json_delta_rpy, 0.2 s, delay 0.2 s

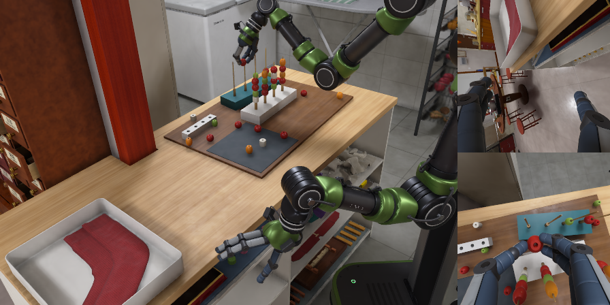R 561 -595 221, 22 -31 -93, -74 -67 5, 18, tips 0 -17 145, 12 17 146, -12 18 147. L 593 352 103, 78 20 -60, -58 -15 -80, 126, tips 0 75 145, 12 -74 147, -12 -74 147. Base. Camera 581 1011 861, 3 -83 -56, -100 0 -6

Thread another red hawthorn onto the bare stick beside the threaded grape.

{"right": {"position": {"x": -1.2, "y": -1.4, "z": 2.2}, "rotation": {"roll": 0.2, "pitch": 0.0, "yaw": 0.4}, "grip": 0.02}}
